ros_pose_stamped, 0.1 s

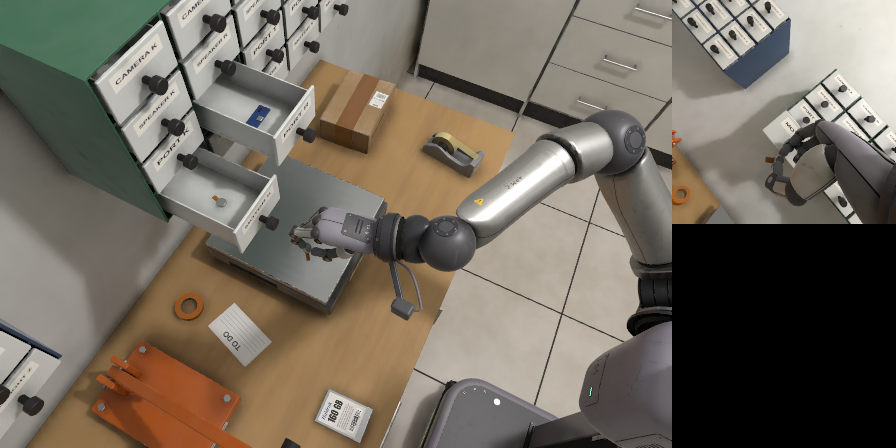R 604 85 434, 59 14 -80, 78 16 61, 5, tips 15 26 91, 16 49 92, 5 38 55, -8 36 48. Camera 430 341 1052, 22 -44 -87, -89 -46 1
pose: {position: {x: 0.6038, y: 0.0855, z: 0.4342}, orientation: {x: 0.596, y: 0.737, z: 0.254, w: 0.193}}
gripper: {position: 0.0048}
thumb: {thumb_x: 0.0147, thumb_y: 0.0260, thumb_z: 0.0908}
index: {index_x: 0.0156, index_y: 0.0490, index_z: 0.0918}
middle: {middle_x: 0.0054, middle_y: 0.0377, middle_z: 0.0546}
ring: {ring_x: -0.0084, ring_y: 0.0358, ring_z: 0.0480}

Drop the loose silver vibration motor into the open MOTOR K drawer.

pose: {position: {x: 0.6061, y: 0.0790, z: 0.4934}, orientation: {x: 0.614, y: 0.702, z: 0.286, w: 0.222}}
gripper: {position: 0.0003}
thumb: {thumb_x: 0.0153, thumb_y: 0.0308, thumb_z: 0.0887}
index: {index_x: 0.0161, index_y: 0.0455, index_z: 0.0908}
middle: {middle_x: 0.0055, middle_y: 0.0378, middle_z: 0.0545}
ring: {ring_x: -0.0084, ring_y: 0.0359, ring_z: 0.0479}
